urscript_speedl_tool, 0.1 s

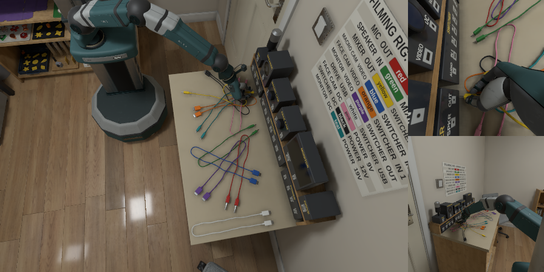R 255 962 627, 78 53 33, -8 62 -78, 0, tips 18 38 124, 18 58 125, 7 45 63. Base. Camera 996, 3 92 38, 100 -4 0

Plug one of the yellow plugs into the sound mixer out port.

speedl(in_tool([0.009, -0.014, 0.015, 0.09, -0.04, -0.35]), a=5)
rq_move(255)
set_thumb([0.000, 0.000, 0.000])
set_index([0.000, 0.000, 0.000])
set_middle([0.000, 0.000, 0.000])
set_base([0.000, 0.000, 0.00])
